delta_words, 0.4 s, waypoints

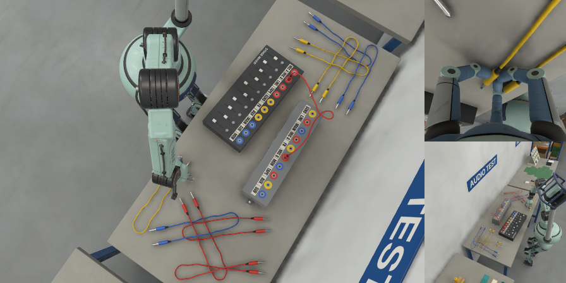R -125 1294 148, 12 98 18, -83 0 56, 8, tips 0 -16 131, 7 8 129, -5 8 130. Base. Camera 2143, 0 98 21, 100 0 0

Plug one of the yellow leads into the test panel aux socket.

R right 10 up 42 near 3 ccw 3 tipright 2 close 8t500514491i491486489m507486490 B500500500
